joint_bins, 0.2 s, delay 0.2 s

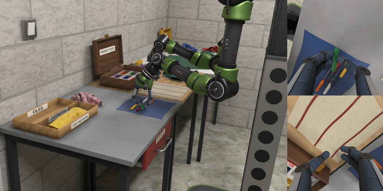R joints -1 5 104 -25 -78 -141, 545 -257 887, 0 0 -100, -77 64 0, 27, tips 0 -23 146, 12 22 147, -12 22 147. L joints -23 -6 110 -28 -75 -134, 463 117 850, 0 0 -100, 92 38 0, 7, tips 0 13 145, 12 -11 147, -12 -12 147. Torso joints 663. Base. Camera -34 1423 1381, 33 -88 -33, -93 -37 5

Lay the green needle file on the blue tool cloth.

128 128 128 128 128 128 56 128 128 128 128 128 128 128 128 128 126 128 126 136 136 112 0 128 128 128 128 128 128 128 128 128 128 128 128 128
